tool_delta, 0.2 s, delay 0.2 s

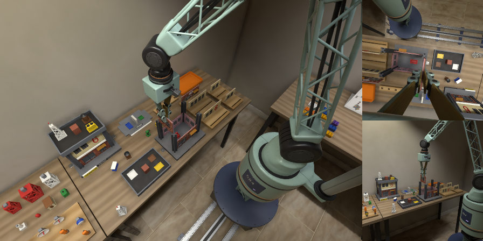R -72 666 515, -1 100 0, -71 0 -70, 5. Base. Camera 930, 1 80 60, 100 -1 0

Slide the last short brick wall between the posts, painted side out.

R500500509500500500495
